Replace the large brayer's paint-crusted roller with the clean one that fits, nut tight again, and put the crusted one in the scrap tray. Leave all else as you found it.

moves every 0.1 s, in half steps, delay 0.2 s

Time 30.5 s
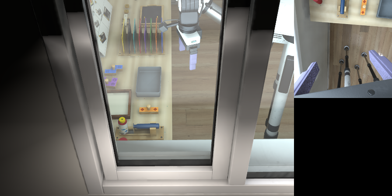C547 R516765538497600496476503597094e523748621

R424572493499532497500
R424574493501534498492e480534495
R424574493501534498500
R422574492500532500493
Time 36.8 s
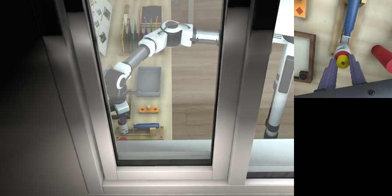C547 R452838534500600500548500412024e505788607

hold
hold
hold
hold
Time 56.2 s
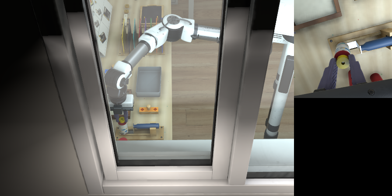C547 R452837534500600501600500504024e506780607

R501500498497386501500
R500500500497386501500
R500500500497388501500
R500500500498388499500
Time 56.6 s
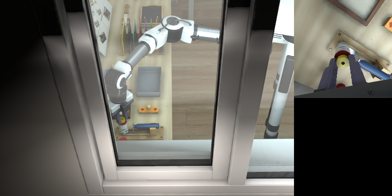C547 R452837534500600500565500576024e506782607

R501500498498386499500
R501500498497386501500
R501500498497388501500
R500500500496388498500
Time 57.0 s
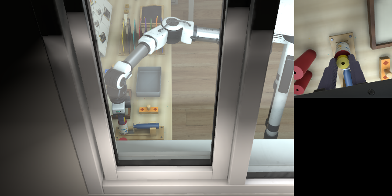C547 R452837534500600501488499599024e506783607

R501500498496386498500
R501500498496386498500
R501500498498386499500
R501500498498386499500
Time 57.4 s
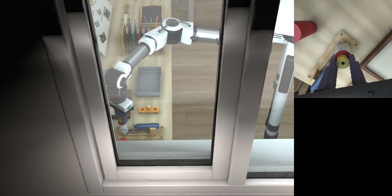C547 R452837534500600500419500559024e506785607

R500500500498388499500
R500500500496388498500
R500500500498386499500
R500500500498386499500
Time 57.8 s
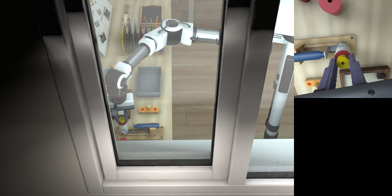C547 R452837534499600501402499480024e506786607

R500500500498388499500
R500500500498388499500
R500500500500386500500
R500500500500386500500
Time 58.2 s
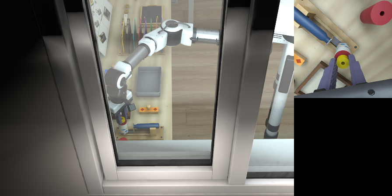C547 R452837534500600500449500414024e505787607

R500500500498388499500
R500500500498388499500
R500500500498394499510
R500500500498432499500
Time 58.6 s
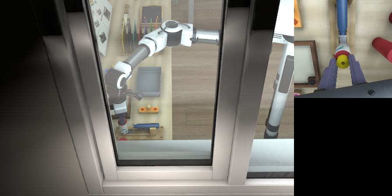C547 R452837534500600500528500404024e505787607

R500500500500474500500
hold
hold
hold
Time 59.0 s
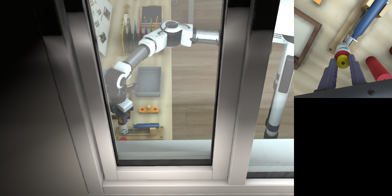C547 R452837534500600500571500430024e505788607

hold
hold
R500500500500546500500
R500500500500592500500
R500500500500612500500e498504499
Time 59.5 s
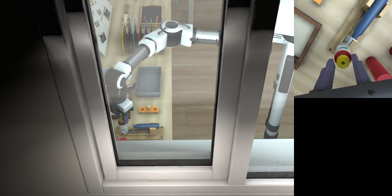C547 R452837534500600500569500428034e505788607

R500500500503612499500
R500502500503612499500
R500500500502614501500
R500500500500614500500
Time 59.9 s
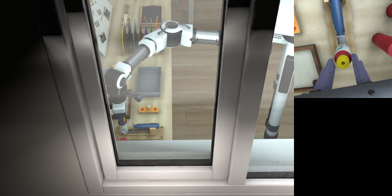C547 R452837534500600501496501400034e505788607

R500500500500614500500
R500500500503612499500
R500500500503612499500
R500500500502612501500
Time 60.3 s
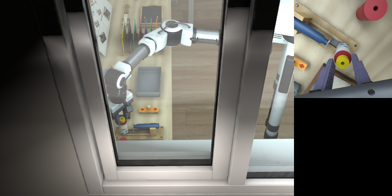C547 R452837534500600500423500436034e505787607

R500500500502614501500
R500500500500614500500e499502502
R500500500500614500500
R500500500502612501500
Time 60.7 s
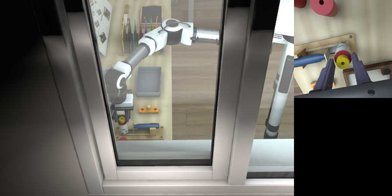C547 R452837534500600500401500513034e506785607

R500498500502612501500
R500500500501612498500
R500500500501614498500
R500500500502614501500
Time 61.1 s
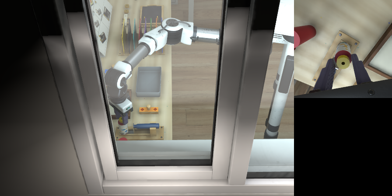C547 R452837534500600500442500582034e506785607

R500500500502612501500
R500500500503612499500
R500500500501614498500
R500500500502614501500
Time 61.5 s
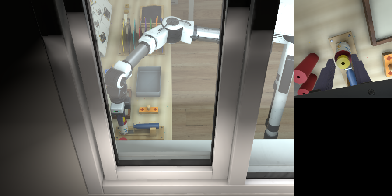C547 R452837534500600500521500598034e506783607

R500500500502612501500e500498500
R501500498501612498500
R500500500501614498500
R500500500503614499500
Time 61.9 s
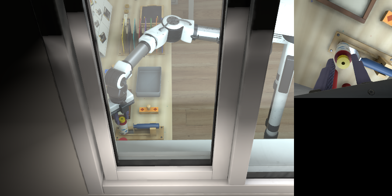C547 R452837534500600500586500551034e506781607

R500498500502604501500
R500500500500566500500
R499500502500526500500
R500500500
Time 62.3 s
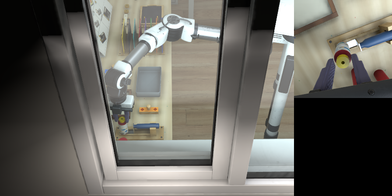C547 R452837534500600500597500476034e506780606

R500500500500500500466
hold
R500500500
hold
hold
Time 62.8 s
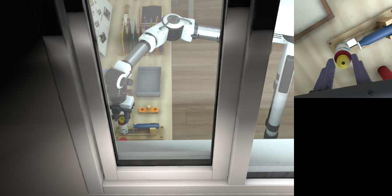C547 R452837534500600500596500471034e506779607

hold
R500500500500492500500
R500500500500454500500
R500500500500414500500
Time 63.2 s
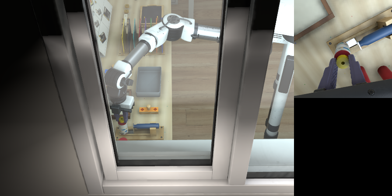C547 R452837534500600500596500472023e506779607

R500500500498394499500
R500500500498390499500
R500500500497388501500
R500500500497388501500
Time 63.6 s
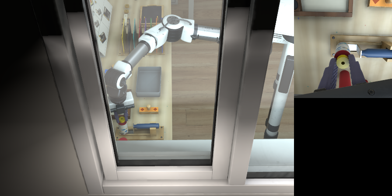C547 R452837534500600500595500533023e506780607

R500500500497390501500
R500500500498390499500
R501500498498388499500
R501500498497388501500
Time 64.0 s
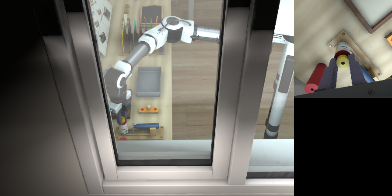C547 R452837534500600500542500591023e506782607

R501500498497390501500
R500500500497390501500
R501500498498388499500
R501500498498388499500
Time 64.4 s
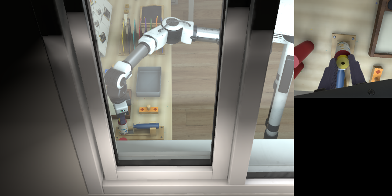C547 R452837534500600500463500593023e506784607

R501500498496388498500
R500500500496390498500
R500500500498390499500
R500500500498396499500
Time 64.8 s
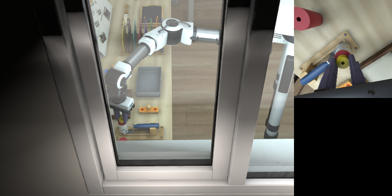C547 R452837534500600500407500536023e506785607

R500494500498434499500
R500490500500474500500
hold
hold
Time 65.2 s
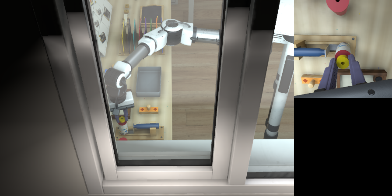C547 R452836534500600500403500478023e506786607

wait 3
R500504500
R500510500500500500510
hold
hold
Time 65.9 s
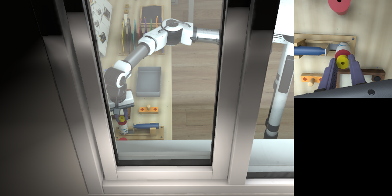C547 R452836534500600500403500477023e506785607

hold
hold
hold
R500500500500546500500
R500500500500592500500
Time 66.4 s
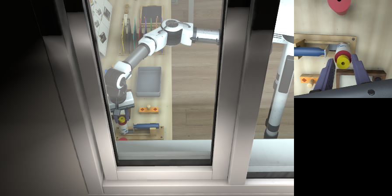C547 R452837534500600500403500477033e505786607

R500500500502610501500e500500500
R500500500503610499500
R500500500501610498500
R500500500500612500500
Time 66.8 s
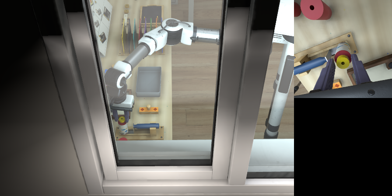C547 R452837534500600500404500529033e506785607

R500500500502612501500
R500500500503610499500
R500500500503610499500
R500500500502612501500
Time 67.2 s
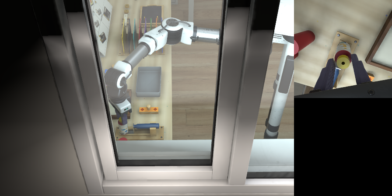C547 R452837534500600500455500589033e506784607

R500500500502612501500
R500500500500612500500
R500500500501610498500e499498497
R500500500503610499500
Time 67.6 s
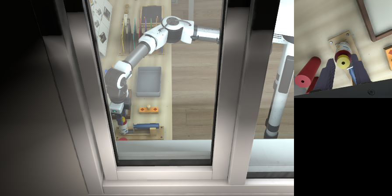C547 R452837534500600500534500594033e506782607

R500500500502610501500
R500500500502612501500
R500500500500612500500
R500500500501604498500
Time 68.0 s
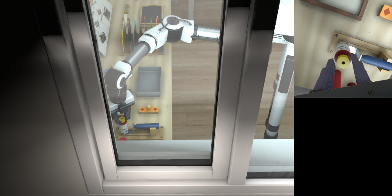C547 R452837534500600500592500540033e506781607

R500500500501566498500
hold
R500500500500504500500
R499500502500500500467
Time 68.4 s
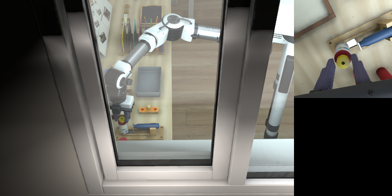C547 R452837534500600500596500473033e507779606

hold
hold
hold
R500500500500492500500
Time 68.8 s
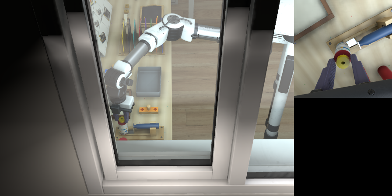C547 R452837534500600500596500471025e507779606

R500500500500454500500
R500500500499412502500
R500500500497390501500
R500500500498388499500
